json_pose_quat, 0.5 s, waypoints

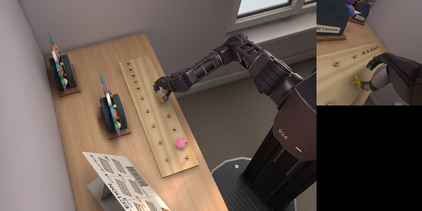R 224 -527 76, 0 -3 -100, 10 -99 3, 40, tips 13 14 105, 20 66 105, 5 68 105, -8 34 55, -18 33 50. Base. Camera 693 114 1215, -31 -44 -84, -82 57 0
{"arm": {"position": [0.224, -0.527, 0.076], "rotation": [0.013, 0.999, 0.048, -0.001], "gripper": 0.040, "thumb": [0.013, 0.014, 0.105], "index": [0.020, 0.066, 0.105], "middle": [0.005, 0.068, 0.105], "ring": [-0.008, 0.034, 0.055], "little": [-0.018, 0.033, 0.050]}, "base": [0.000, 0.000, 0.000]}

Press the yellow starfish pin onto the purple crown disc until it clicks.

{"arm": {"position": [0.223, -0.527, 0.074], "rotation": [0.013, 0.999, 0.044, -0.001], "gripper": 0.042, "thumb": [0.013, 0.012, 0.105], "middle": [0.005, 0.066, 0.105], "ring": [-0.008, 0.034, 0.056], "little": [-0.018, 0.033, 0.051]}}
